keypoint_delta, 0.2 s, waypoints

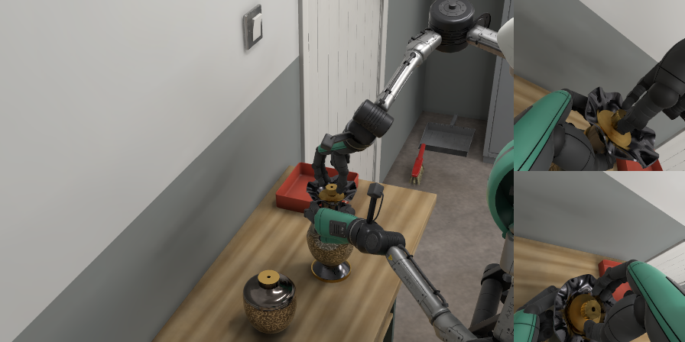R 123 849 1298, 0 100 -2, -58 1 82, 35, tips 15 22 124, 24 71 125, 6 72 125, -10 40 66, -21 39 59. L 121 906 1291, 8 31 95, 100 0 -8, 39, tips 15 -19 124, 24 -72 126, 8 -74 125, -10 -43 56, -22 -42 51. Base. Camera 1094, -3 53 85, 100 5 0

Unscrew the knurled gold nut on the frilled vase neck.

R500502499473501495529501506t501500500i500499500m500499500r500500500l500500500 L500503500485500501514501499t501471492i498512497m499515496r500501500l501501501 B500500500
